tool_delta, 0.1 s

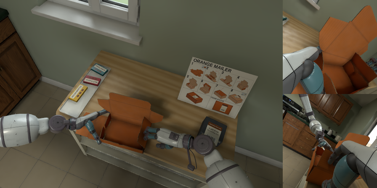R 110 900 341, -43 88 20, -79 -48 38, 57, tips 22 20 153, 30 95 155, 6 100 156. L -123 955 419, 83 37 -42, -43 -7 -90, 119, tips -4 13 147, 28 -161 129, 6 -161 131. Base. Camera 1823, 5 82 57, 100 -6 0

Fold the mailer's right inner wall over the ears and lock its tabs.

R489523516510499500501t501501500i501503500m500497499 L500500499499499501500t499496501i499501501m500500500 B500500500
